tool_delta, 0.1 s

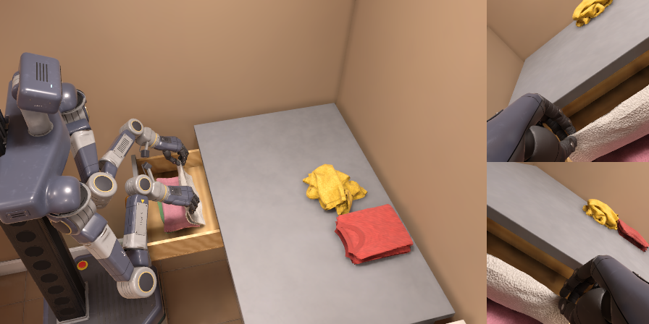R -195 1370 1078, 15 98 14, 96 -18 21, 0, tips 17 45 121, 20 61 126, 4 58 124, -13 54 122, -27 56 109. L -245 1370 1283, 19 98 -1, -95 18 -24, 0, tips 16 -45 122, 20 -60 126, 3 -59 125, -13 -53 122, -28 -56 109. Base. Camera 2180, 0 73 68, 100 0 0

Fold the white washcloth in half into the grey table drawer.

R498483510505500500500t502521489i499481493m500494497r500501500l500500500 L499518510495501500500t503479489i500518493m501509496r500499500l500500500 B500500500
